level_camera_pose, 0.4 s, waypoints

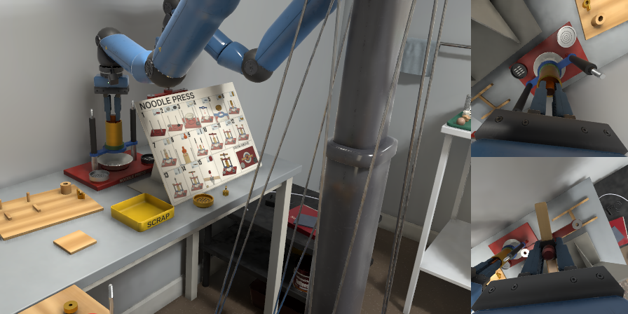R -201 313 1494, -11 98 18, 85 0 53, 27. L -346 413 1331, 0 100 0, -99 0 -12, 17. Base. Camera 595, 2 37 93, 100 -6 0
R450578624489598518585500553027 L413603583500600500401500488017 B500500500

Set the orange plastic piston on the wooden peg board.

R450578623489598518584500553000 L414593579500600500401500488000
